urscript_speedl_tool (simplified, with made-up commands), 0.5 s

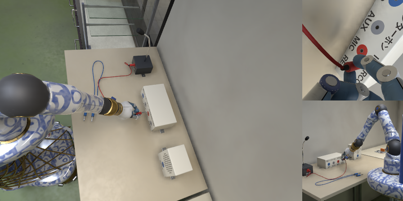R 131 818 332, 69 70 20, 67 -72 19, 20, tips 0 28 102, 13 2 151, -12 2 152. Base. Camera 903, 22 87 44, 97 -25 0

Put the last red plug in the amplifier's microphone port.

speedl(in_tool([-0.002, -0.028, 0.065, -0.03, -0.01, 0.03]), a=5)
rq_move(246)
set_thumb([0.000, 0.000, 0.000])
set_index([0.000, 0.000, 0.000])
set_middle([0.000, 0.000, 0.000])
set_base([0.000, 0.000, 0.000])
